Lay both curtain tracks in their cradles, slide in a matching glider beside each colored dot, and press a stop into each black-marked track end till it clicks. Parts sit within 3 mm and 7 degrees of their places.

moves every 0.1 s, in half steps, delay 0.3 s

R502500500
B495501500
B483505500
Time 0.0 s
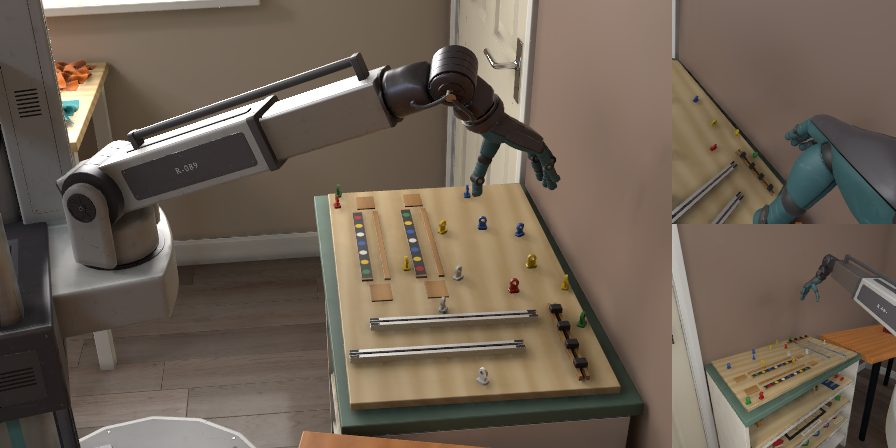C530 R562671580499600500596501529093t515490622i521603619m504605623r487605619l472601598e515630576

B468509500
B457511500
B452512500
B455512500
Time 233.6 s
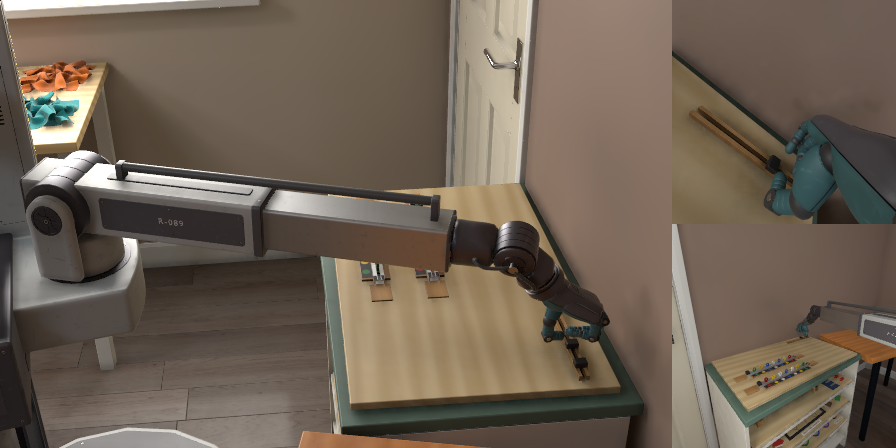C530 R590742567500600500600500506014t517525604i518570606m506536586r491531578l481532570e539690568

Rt500502500i500498500
Rt500502500
Rt500499500
Rt501508496i502489494m500499498r500499498l501500499
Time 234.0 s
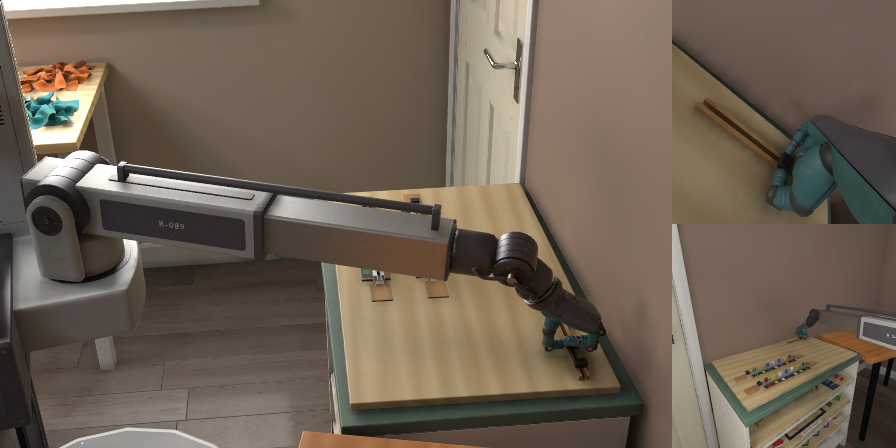C530 R590747568500600500600500506006t518529604i518565605m506536586r491531578l481532570e539694569

R502502502t502517492i504482488m500498496r500499496l502499496
Rt502517491i504482488m500498496
R500500500t501513493i502488493m500498496r500499496l502500496
R500500500t501509495i501493497m500498496r500499496l502500496
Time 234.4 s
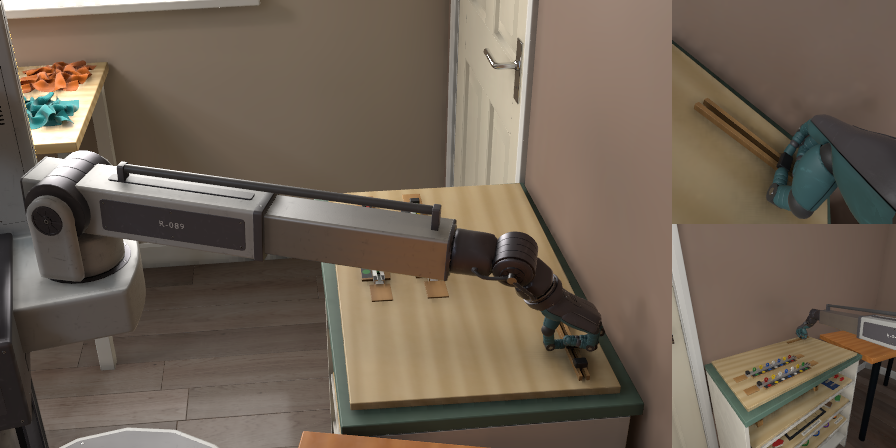C530 R590747568500600500600500506003t518531603i518562604m506536585r491531577l482532569e539694569

R500490500t500505497i500496499m500499496r500499496l501500496
R500476502t500502498i500497500m500499496r500499496l501499496
R495462507t499500498i500497499m500499496r500499496l500499496
R486452518t499499499i500498499m500499496r500499496l500500497
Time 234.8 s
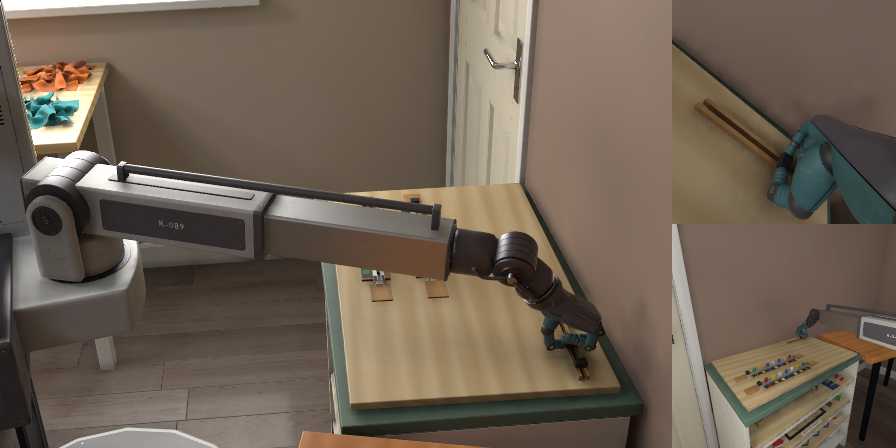C530 R590746568500600500600500506001t518532604i518562604m507533580r491530573l483531563e539694569

R467456539t499499499m500500497l500501500
R447464557i500499499m500501500r500501498l500501502
R431478573500500502500t500502499i500497499
R424488582t501504499i501495498m500500499r500501498l501500501
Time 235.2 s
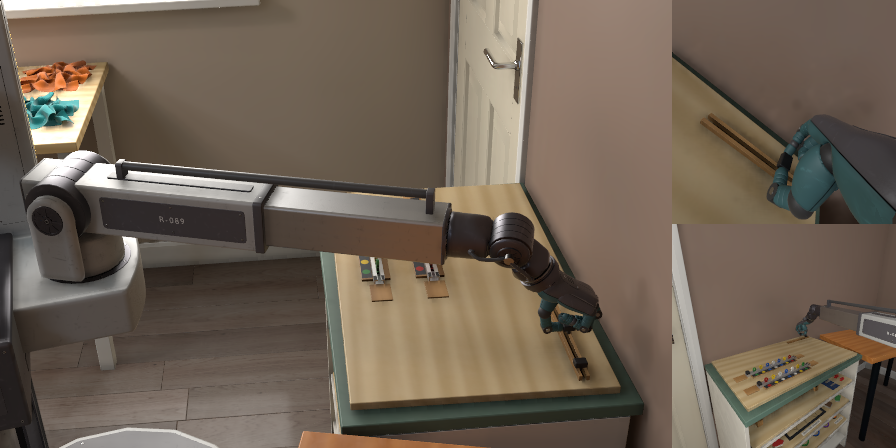C530 R588738571500600500600500506002t518531603i518563605m507532575r491528569l483530559e537687571

R422494585502500502500t501506498i501493497m500500497r500500496l501500499
R422500586t500504498m500500496l501500498
R424502586t500505498m500500497r500500496
R424500584502500502500t500504498i501495498
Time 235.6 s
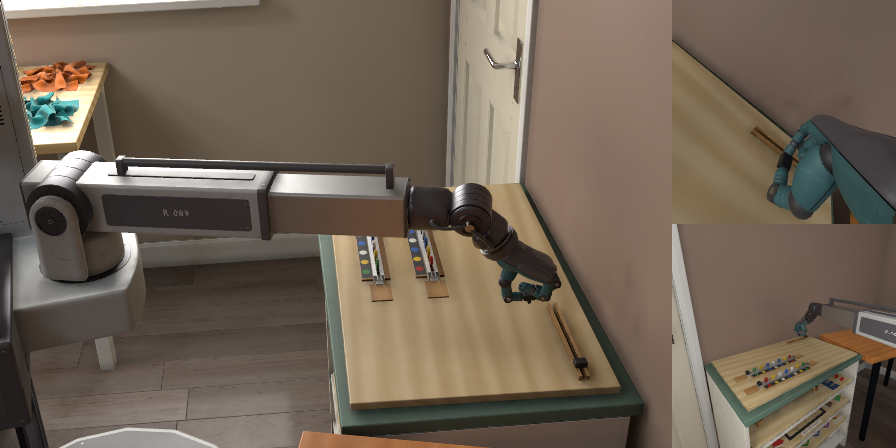C530 R572733588500600500600500506002t518531604i518563605m507533574r492529568l483531560e523683585

R422502585t500503499i501496499m500500501l500500501
R422506585t500502499i501497499m500500503r500501500l500500503
R427510578t500501499m500500505r500500502l500500505
R436516569502500504500i500497499m500501505r500500503l501500506
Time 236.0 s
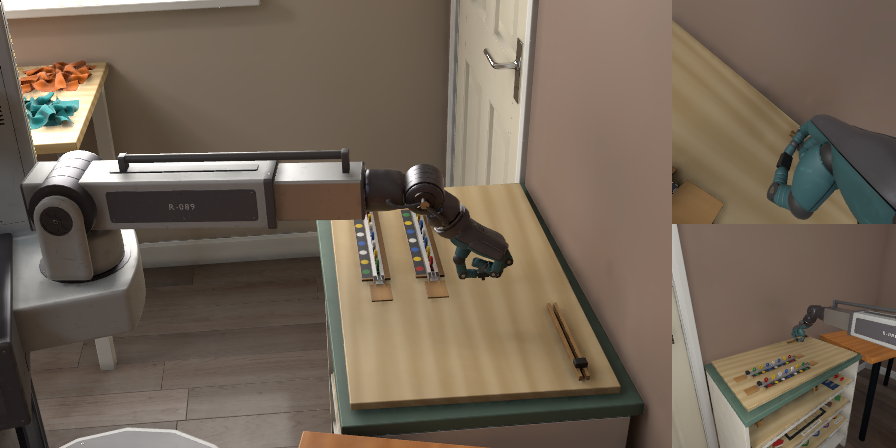C530 R555733607500600501600500506001t518531604i518563605m507533571r492529565l483531557e505682601

R456524550t500500499m500501505r499500504l500500505
R474530532m500501505r499501503l500501505
R488530516m500501504r500501503l500501504
R498524502m500501503l500501504
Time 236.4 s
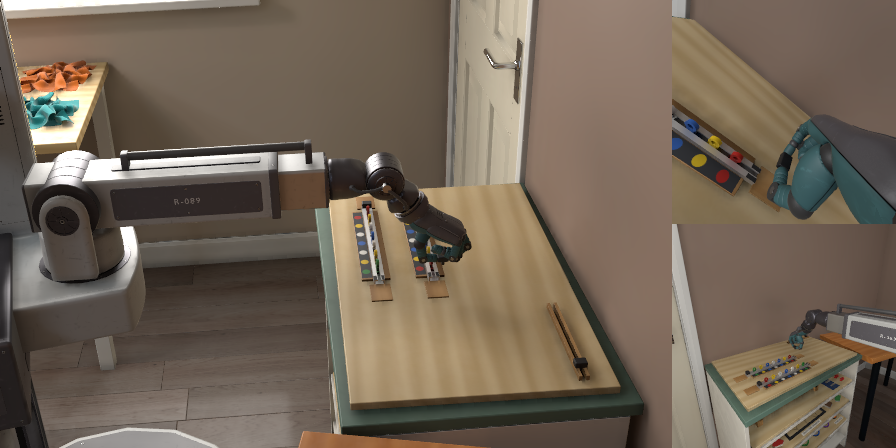C530 R539736623499600501600501505002t518531604i518564605m507533576r492529569l483531562e489684615

R502514498i500498499m500501503r500500501
Rr500500501
Rl501500502
R502500500t499500500r500500501
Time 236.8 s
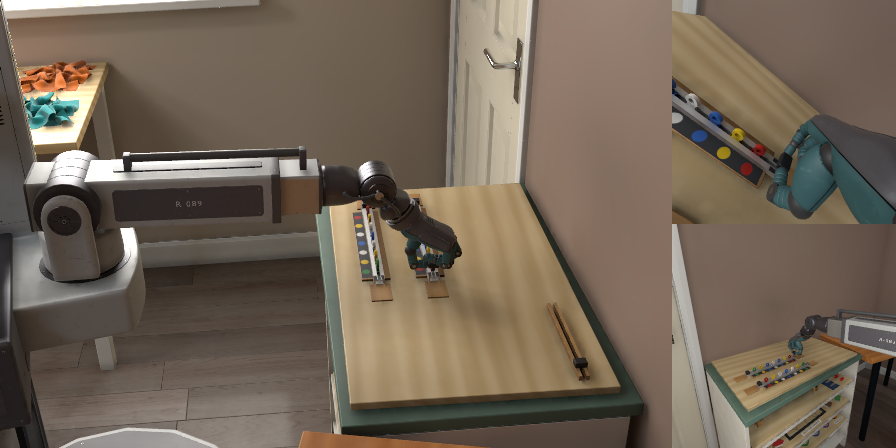C530 R537742626498600502600502506003t518531604i518563605m507534581r492530573l482531566e485689618

Rm499501501
hold
hold
R502502498
hold
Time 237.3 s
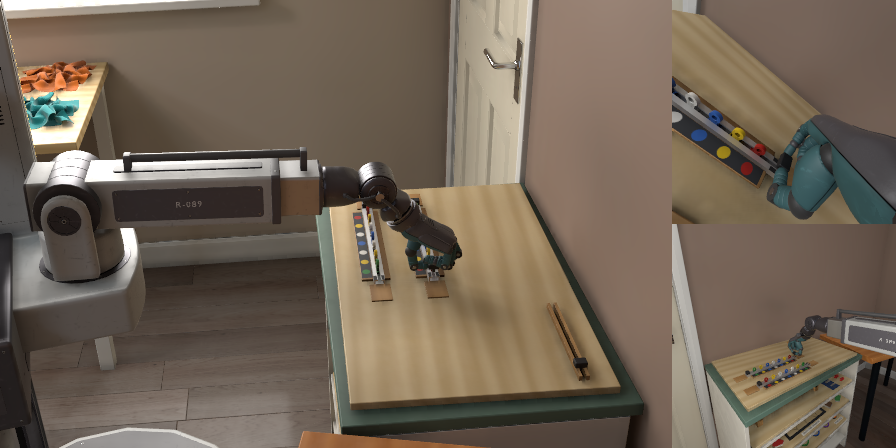C530 R537742626498600502600502506004t517530604i518564605m507535583r492531575l482531568e486689618

R502500500t500501499
hold
hold
hold
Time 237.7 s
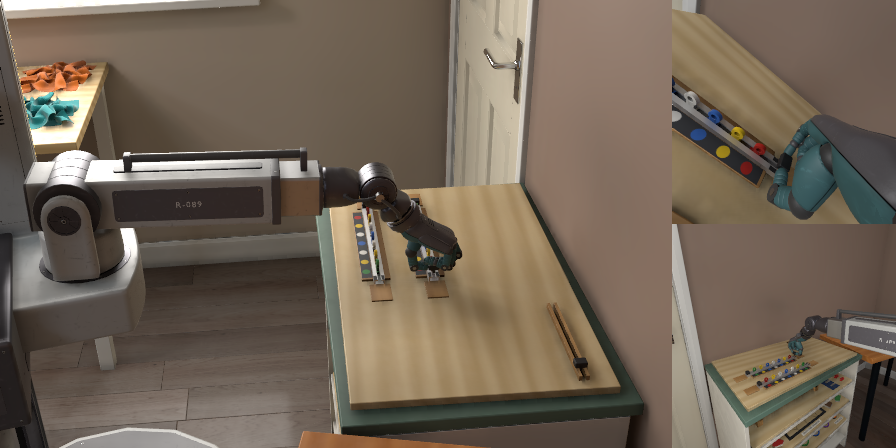C530 R537742626498600502600502506004t517530604i518564605m506535583r492531576l482531568e486690618

hold
Rr500500499
Rm500500499
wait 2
R502508500500502498500
R502516500
R502518502499502496500
R502516502l500501500
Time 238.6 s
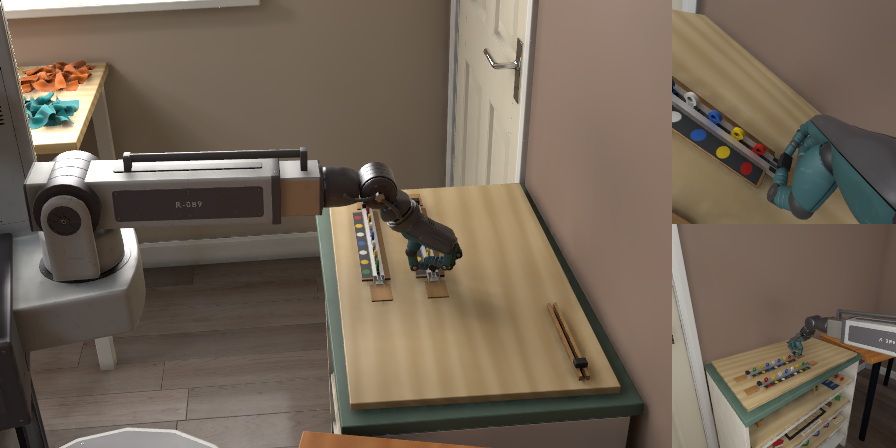C530 R537742626498600502600502506004t517531604i518564605m506535583r492531575l482531568e486689618

R500510500500502498500i500499500l500501500
Rt500499500i500501500r500500501l500500501
Rr500500501l500499500
R502500500t500498500i500501500r500500499
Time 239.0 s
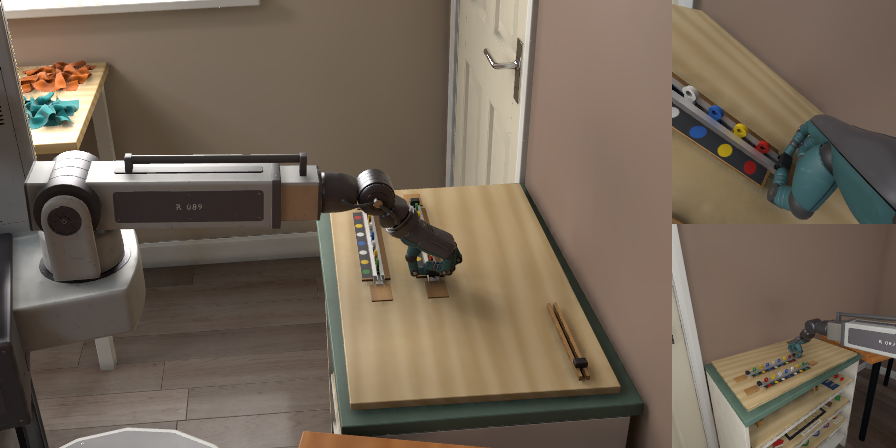C530 R537745626501600501600499504004t517531604i518564605m506535583r492531575l482531568e485693618

Rt500498500i500501500r500500499
Rt500497500i500503500
Rt500496500i499506500m500500501r500500501l500501501
Ri499505500m500501502r500500502l500501502
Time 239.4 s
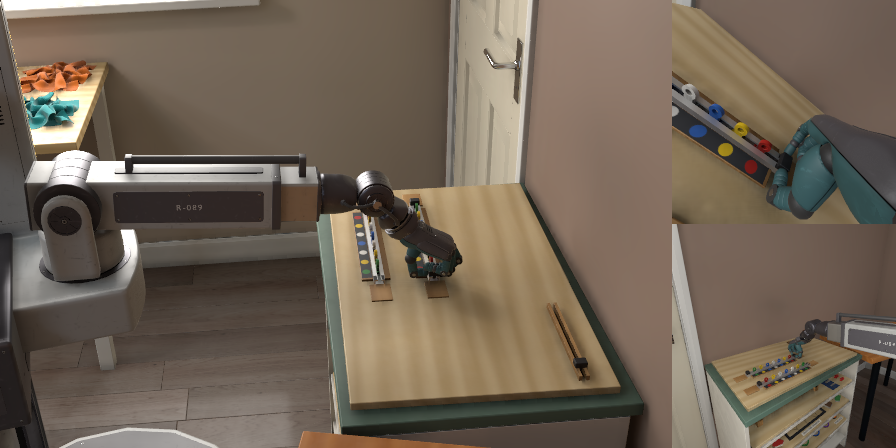C530 R537746626501600501600499503006t517529604i518565606m506535583r492531575l482531568e484693618

Rm500501503
Rr499501501l500501502
R502494500m500500502
R502488500
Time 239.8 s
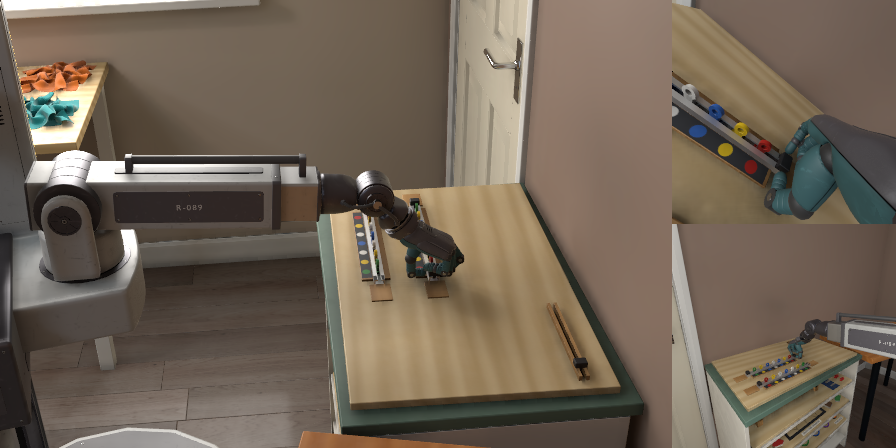C530 R537746626501600501600499503013t517525604i517570606m506536584r492531577l482532569e484693618

R498484500
R494482501l501500501
R486486500
R477492497
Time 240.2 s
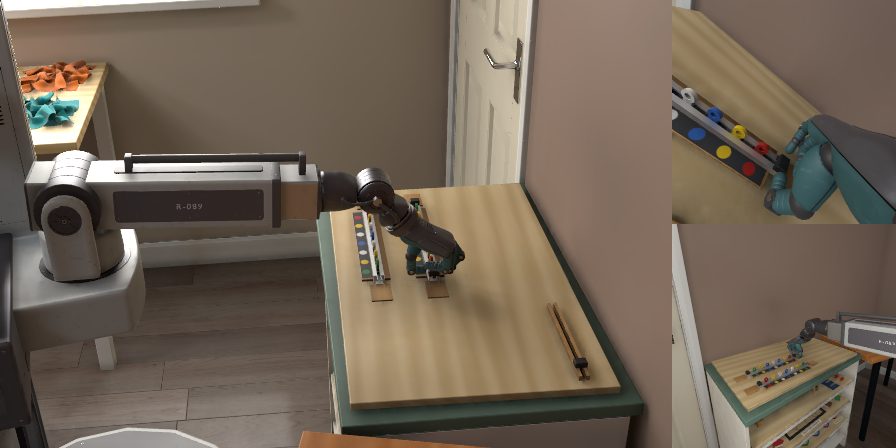C530 R537744626501600501600499503014t517525604i517571606m506536586r491532578l481532570e484692618

R477496497
R486500498
R494500501
hold
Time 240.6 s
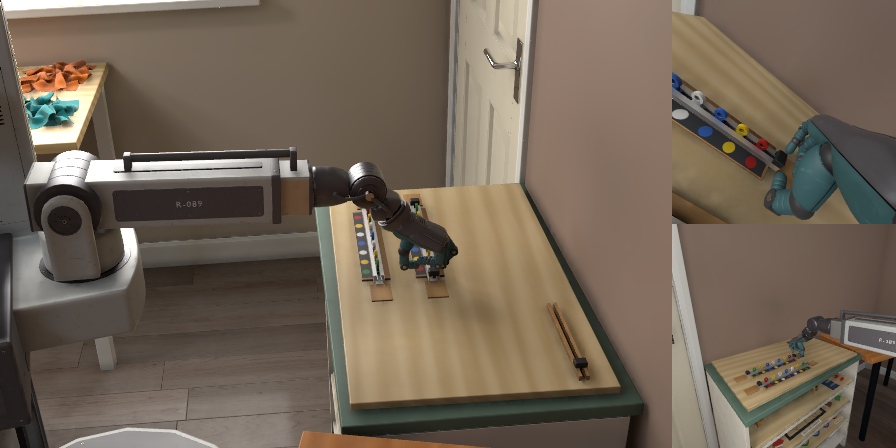C530 R533741626501600501600499503014t517525604i517571606m506536586r491532578l482532570e481689618

hold
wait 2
R500510498
R500518498
R502522500
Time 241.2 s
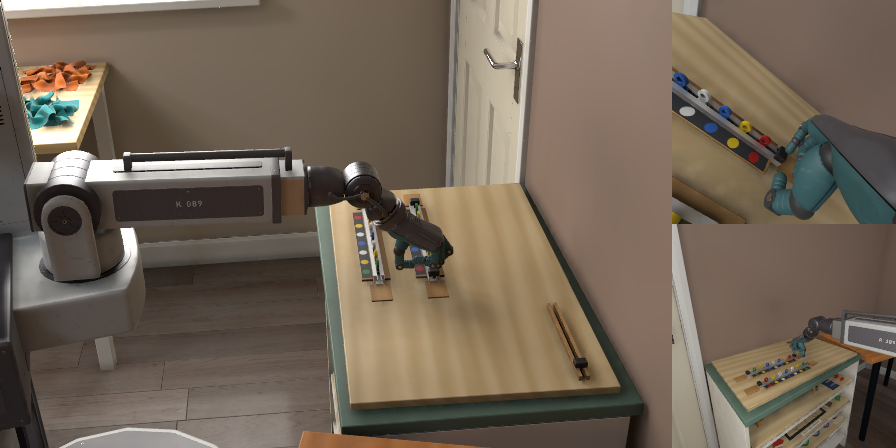C530 R532741626501600501600499503014t517525604i517571606m506536586r491532578l482532570e479689618

R502528500
R500532500
R498536498499500504500i499502504
Ri499502506
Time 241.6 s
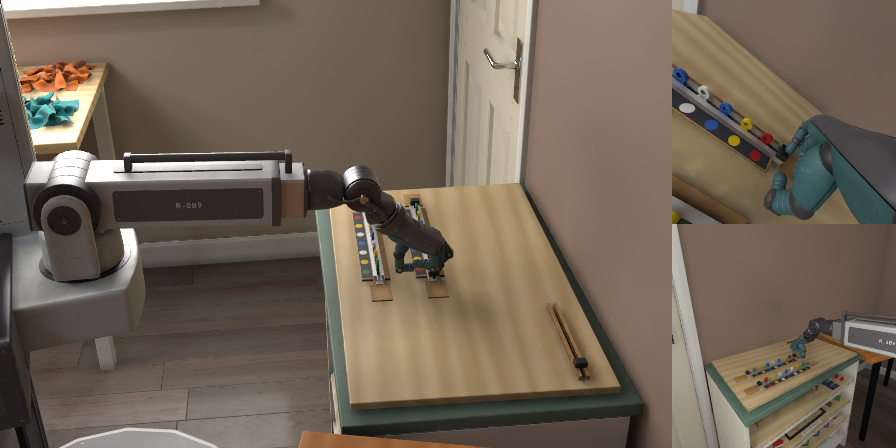C530 R532743626502600502600498503013t517525604i518570604m506536586r491532578l482532570e479691618

R496528501i499503508
R496516501i498503509
R496504501i498504510
R496494501i498505509
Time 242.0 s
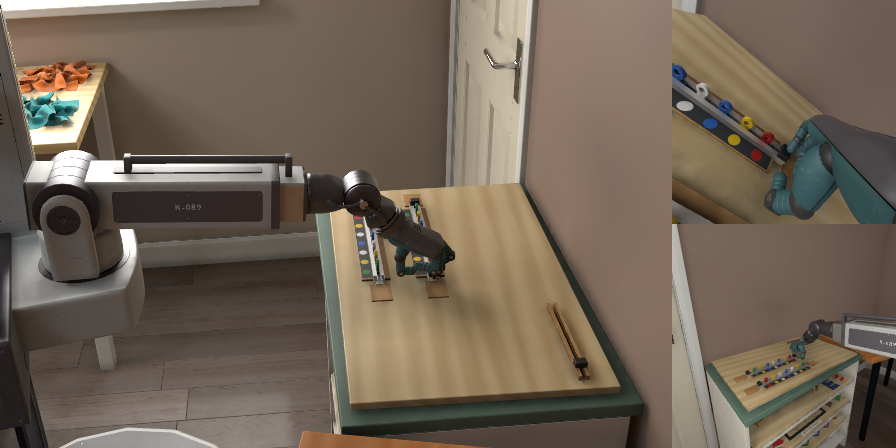C530 R532744626503600502600497503012t517525604i518568599m506536586r491532578l482532570e479693618

R498488500i498505507
R500492500
R502496500i500502501
Ri501499497
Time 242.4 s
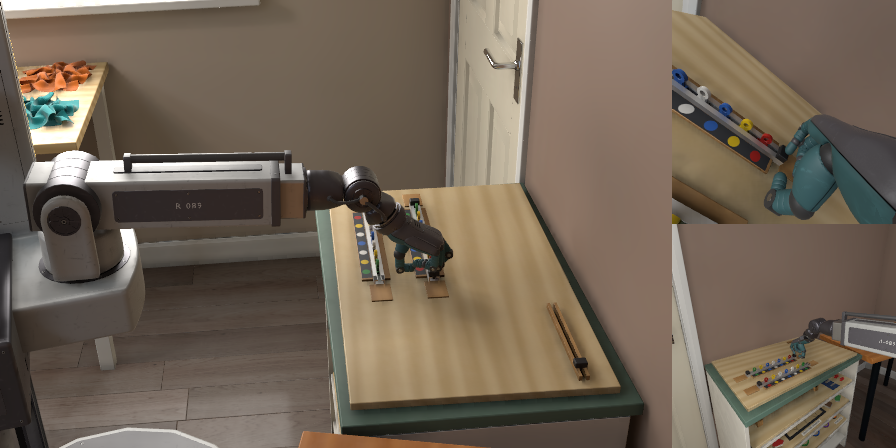C530 R532742626502600502600498503013t517525604i517570607m506536586r491532578l482532570e479691618

Ri501497495
hold
hold
hold
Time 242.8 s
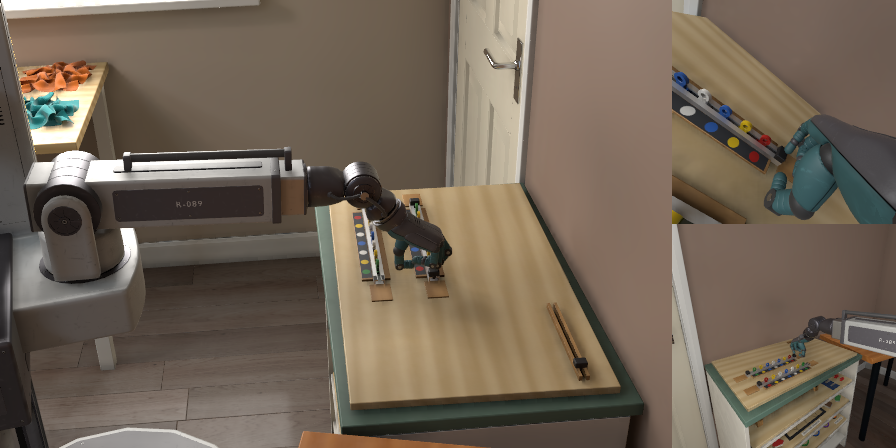C530 R532741626501600501600499503015t517525604i517573609m506536586r491532578l482532570e479689618

R502490500
R504482498
R512480484
R526480468
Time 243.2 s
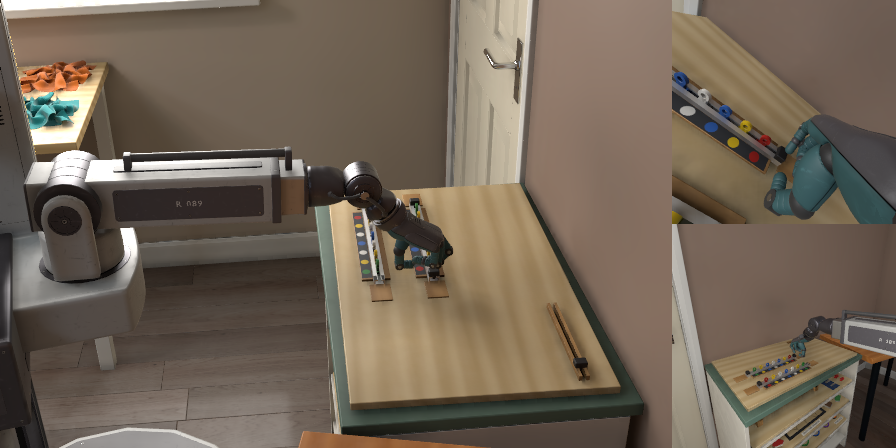C530 R532741626501600501600499503014t517525604i517570606m506536586r491532578l482532570e479689618

R546484448
R559490428
R570496415
R575498410498498500500
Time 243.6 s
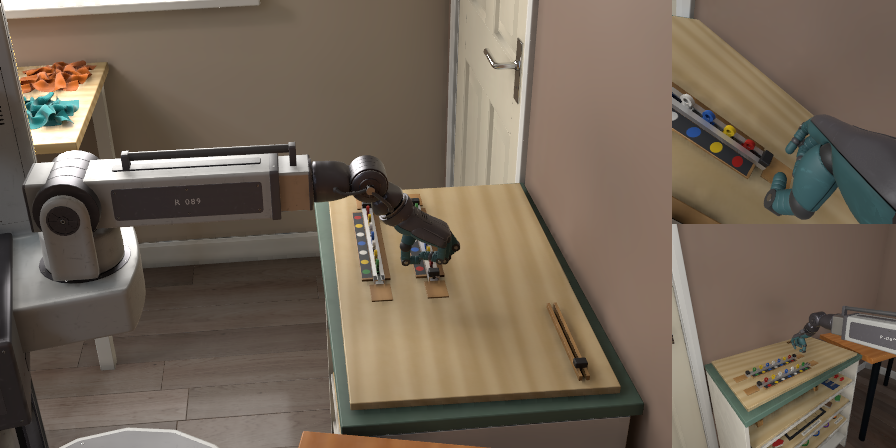C530 R536736621501600501600499503014t517525604i517570606m506536586r491532578l482532570e482686615

R577498408
R577500408
R575500408
R575500410
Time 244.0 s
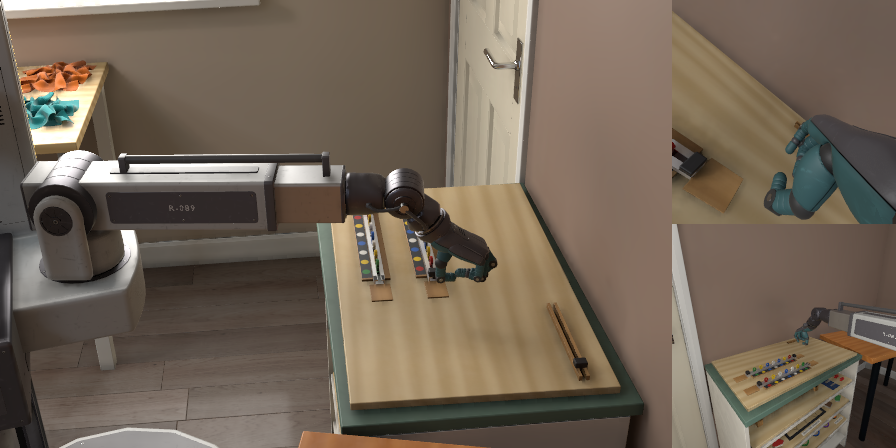C530 R551735602500600501600500505013t517525604i517570606m506536586r491532578l482532570e497684601

R575500410498500498500
R575502408
R575506408
R573510412498498500500
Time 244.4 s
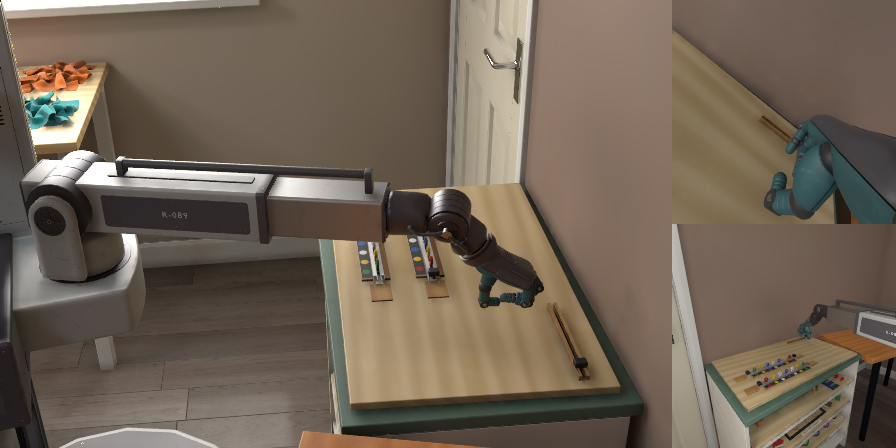C530 R568735582500600501600500505013t517525604i517570606m506536586r491532578l482532570e514684583

R565514423
R554516435
R537512457
R523506475
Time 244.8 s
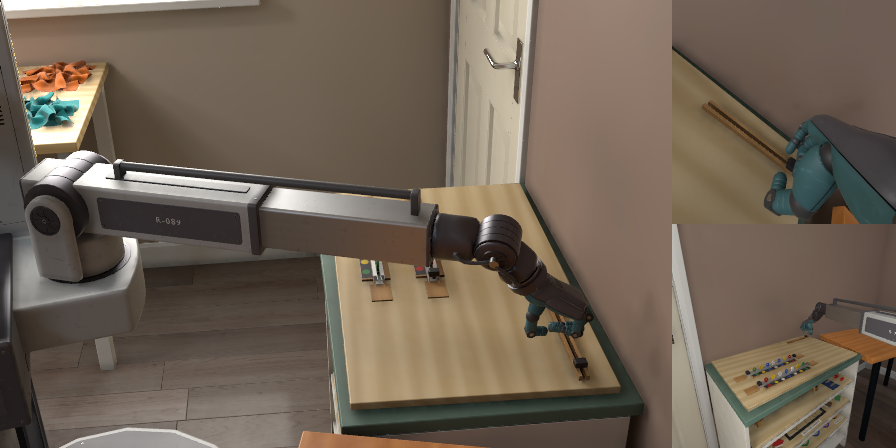C530 R584736561499600500600501506013t517525604i517570606m506536586r491532578l482532570e531685565

R511502489
hold
hold
hold
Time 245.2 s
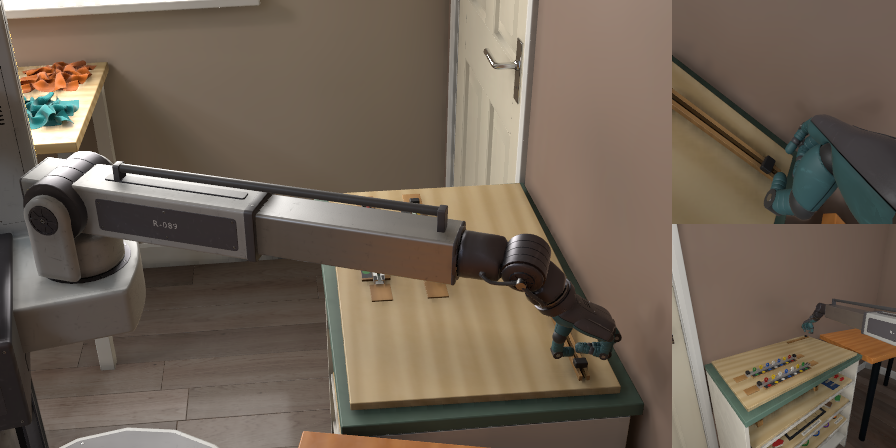C530 R591739553500600500600500506013t517525604i517570606m506536586r491532578l482532570e540687556

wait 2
R500498502
hold
R498500502
R500500502
hold
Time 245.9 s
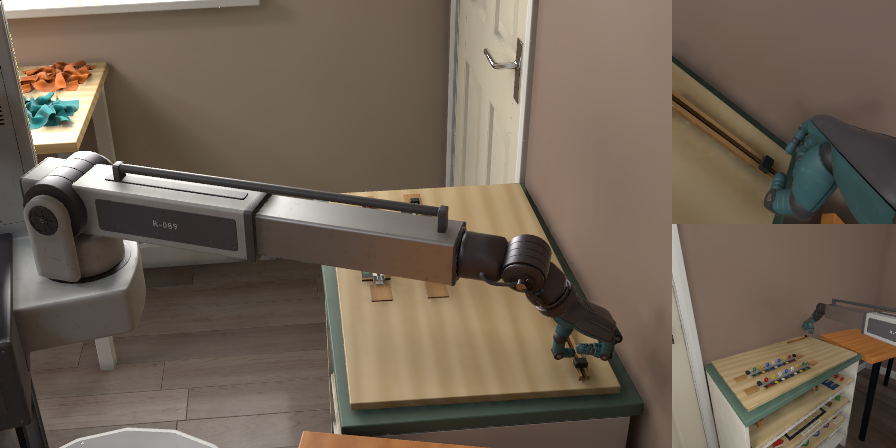C530 R591739552500600500600500506013t517525604i517570606m506536586r491532578l482532570e540687555

hold
hold
hold
hold
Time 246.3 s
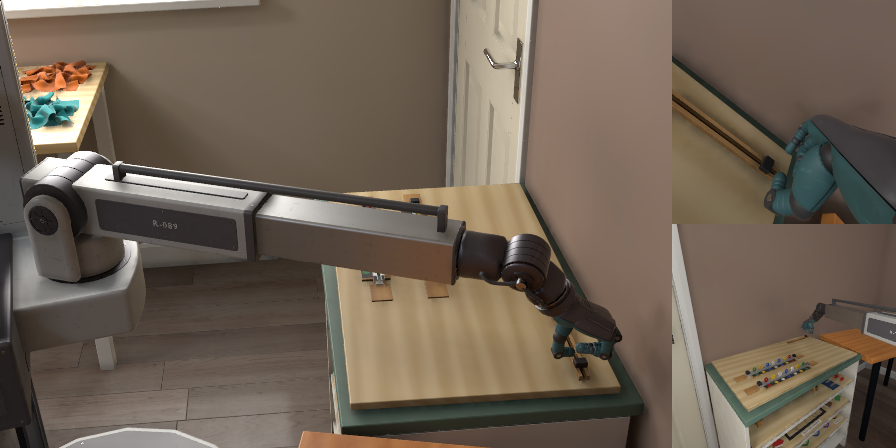C530 R591739553500600500600500506013t517525604i517570606m506536586r491532578l482532570e540687556

R499506506
R499516510
R500526514
R500532514500498500500t500501500i500498499
R501530508t500504500i501495499
R500524502
Rt500504501i500495500
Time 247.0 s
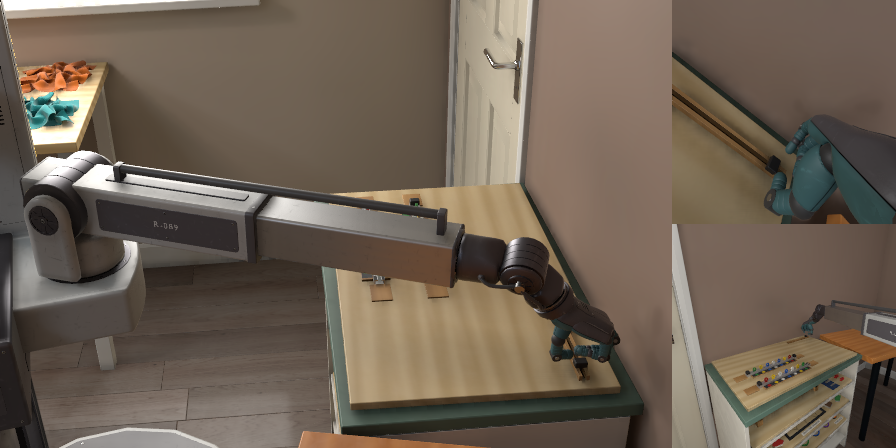C530 R591742555500600500600500506013t517525604i517570606m506536586r491532578l482532570e540690557

R500502500t500503500i500497500
hold
hold
Rt501505497i502491496m500500499r500499498l501500499
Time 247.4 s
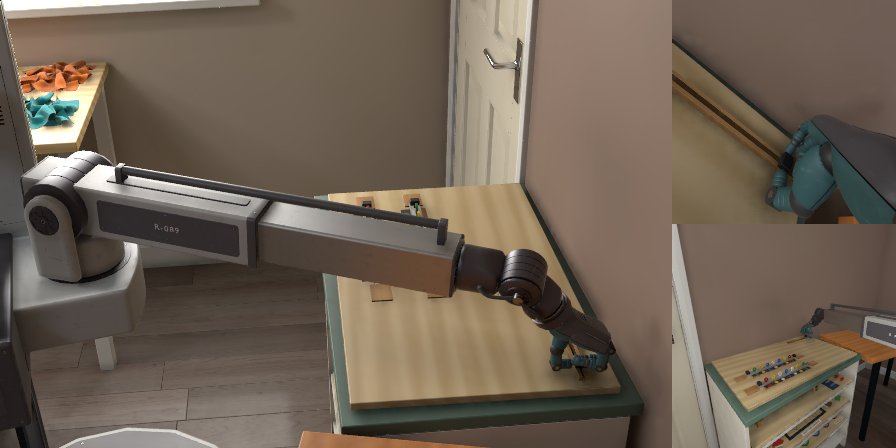C530 R591747555500600500600500507007t517528604i518565605m506536586r491532578l482532570e540694558

Rt501513494i503484491m500498496r500499496l501499496
Rt502517492i504482488l502499496
Rt501513494i503487492m500498496r500499496l502500496
R500498502t501511495i502490495m500498496r500499496l502500496
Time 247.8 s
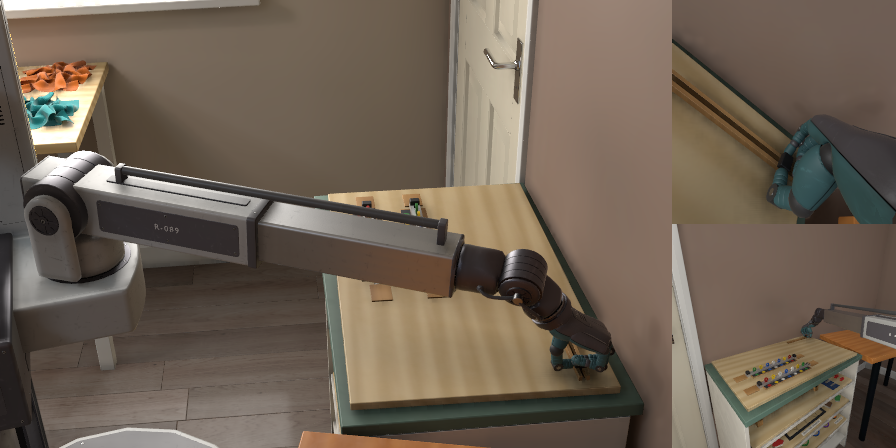C530 R591747555500600500600500507004t518531603i518563605m506536586r491532578l482532570e540694558

R500488502t500507497i500493498m500499496r500499496l501499496
R498474502t500505497i499495498m501499496r500499496l501499496
R493460509t500503497i500496498m501499496r500499496l501500496
R484450520t500502498i501496498m500499496r500499496
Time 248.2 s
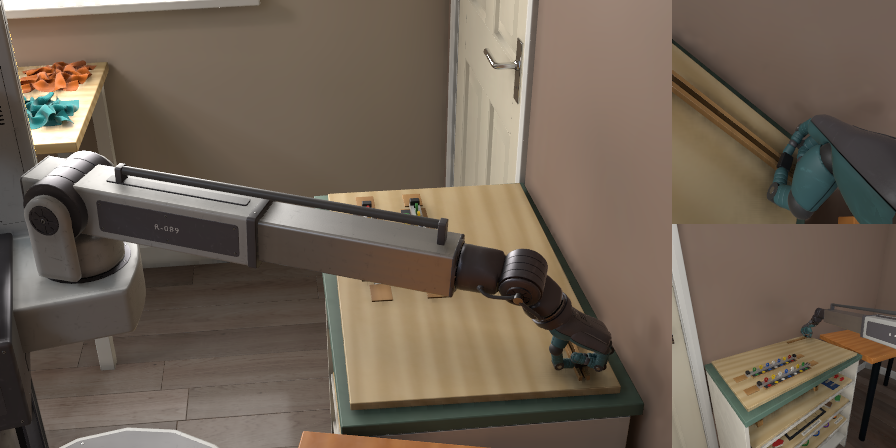C530 R591747555500600500600500507001t518531604i520562604m506533581r491530574l483531564e540694558

R466454547t500500499i501496498m500500497r500500496l500501500
R449464571m500501500r500500498l500500503
R436480587502500500500t499499499i500497498m500501503r500501501l500500504
R429490594i500497499m500501505r500501502l500500505
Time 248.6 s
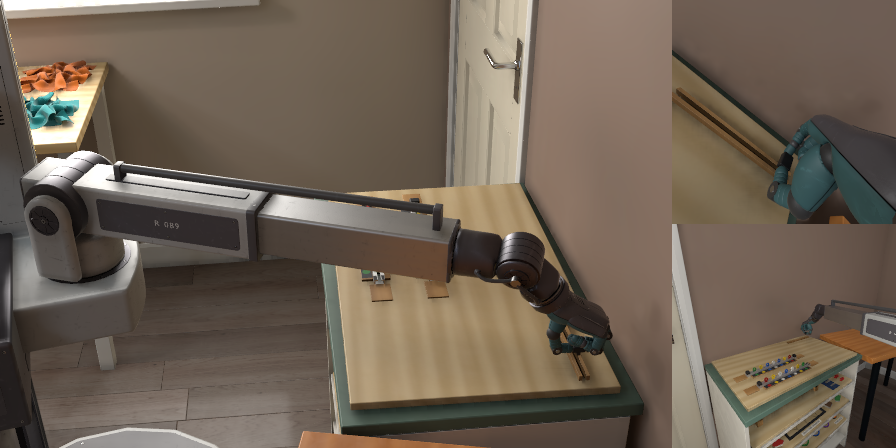C530 R589739558500600500600500507001t518532604i518564605m507532576r492529569l484531559e538687560

R428496596m499501505r500501503l500501505
R430500596t500502500i500496499
R430500598502500500500t501503499i501496498m500501500r500500499l501501501
R428500598m500500498r500499497l501500499
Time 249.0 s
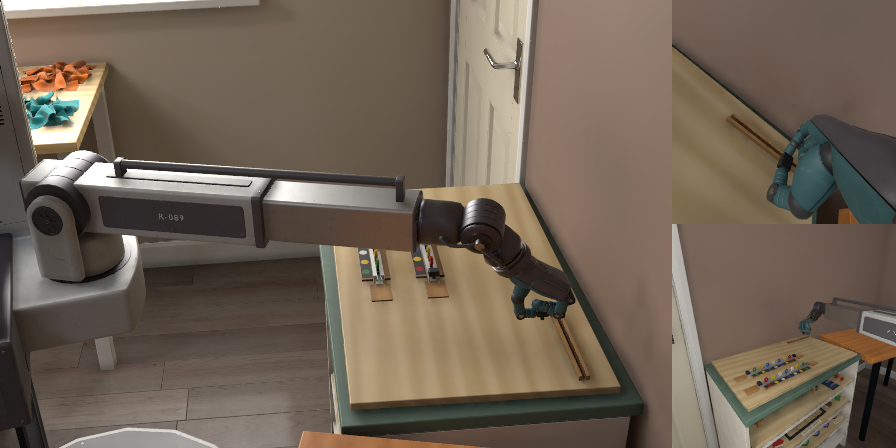C530 R576733576501600500600499506003t518531603i518563605m507533578r492530570l483531562e524683576

R428502596t500501499
R430504596i500497499
R430506596502500502500t499500500m500500501r499500500l500500502
R431510593m500501502r500500501
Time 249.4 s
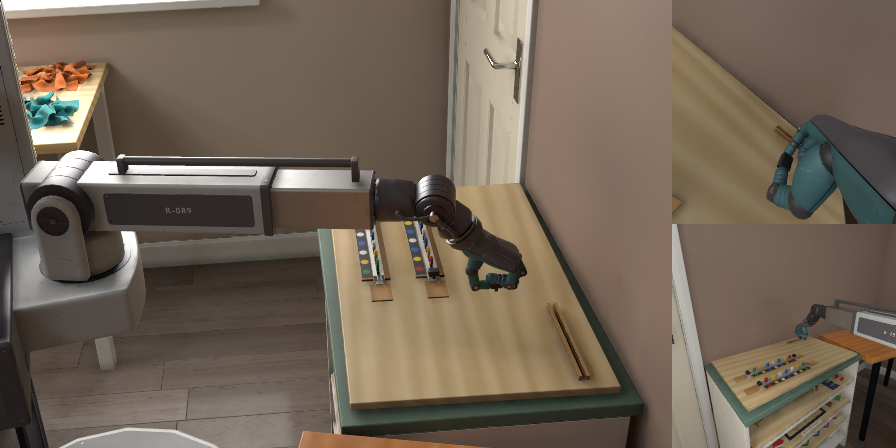C530 R559733597501600501600499506002t518531604i518563605m507534579r492530572l483531564e507683594

R438514584m500501503r500500502l500501503
R448516569i501498499m500501503l500501503
R464514549r500501501
R479510529i500498499m500501502r500501501l500500502
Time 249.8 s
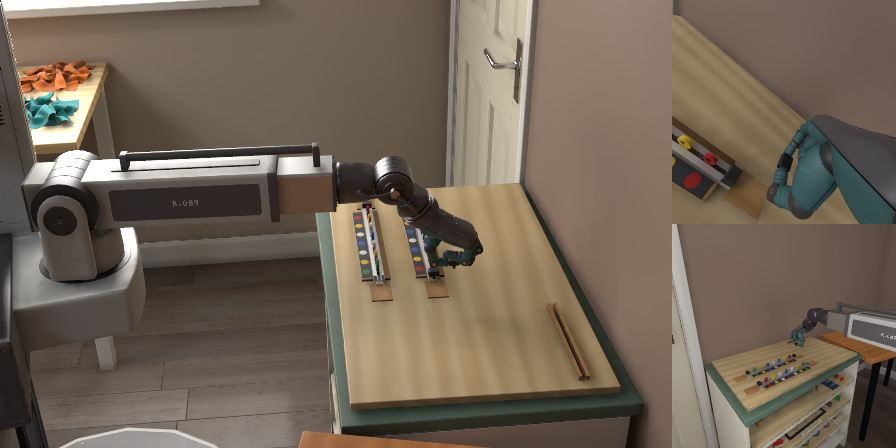C530 R543734618501600501600499506003t518531604i518563605m507534579r492530572l482531564e490684612

R492504513502500500500l501500502
hold
Rm500500501
hold
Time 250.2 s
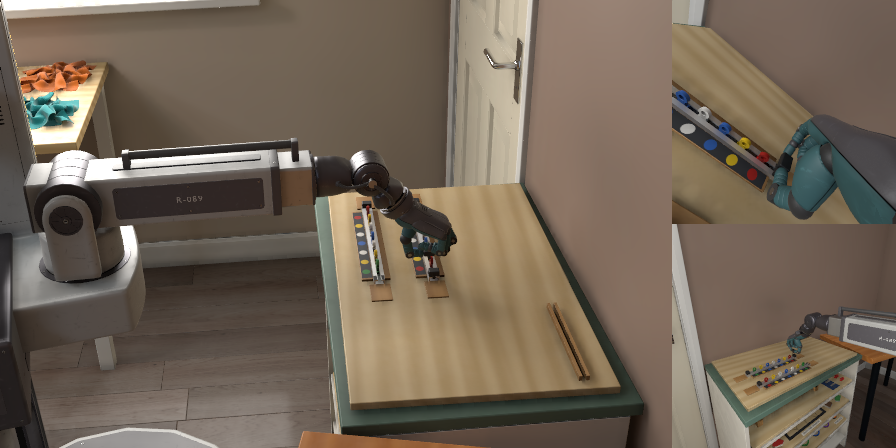C530 R535737630501600501600499506003t517531604i518563605m507535582r492531574l482531566e482686621

Rm500500501r499500500l500501501
hold
R502502498
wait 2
R502500500
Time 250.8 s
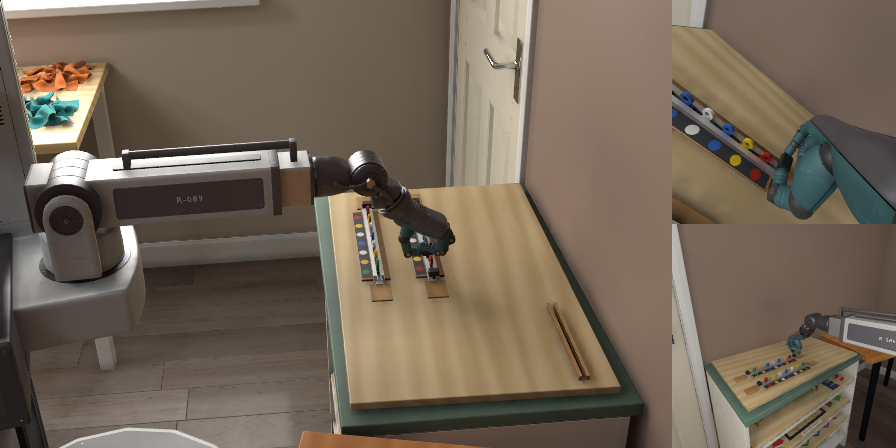C530 R534737630501600502600498506004t517531604i518563605m507535584r491531576l482532568e481686621

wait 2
B496500500
B483501500
R500498498 B468502499
B457503499
B454503500
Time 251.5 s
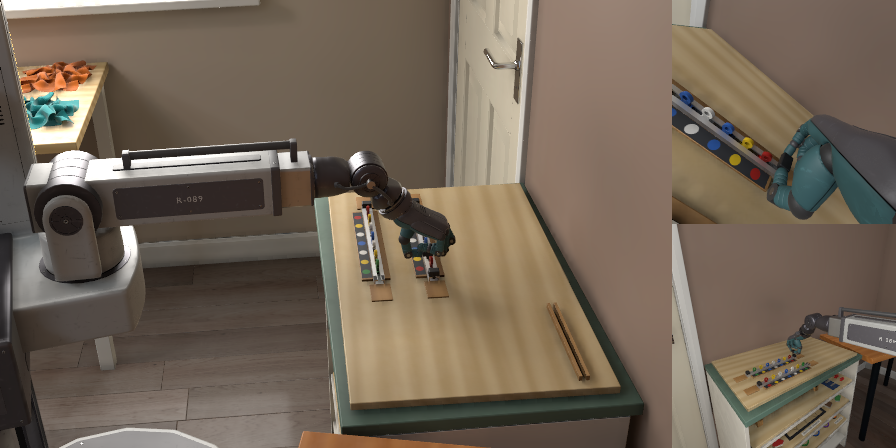C530 R534737630501600502600499506004t517531604i518563605m507535584r491531576l482532568e481686621

B460502500
B473502499
B489501499
hold
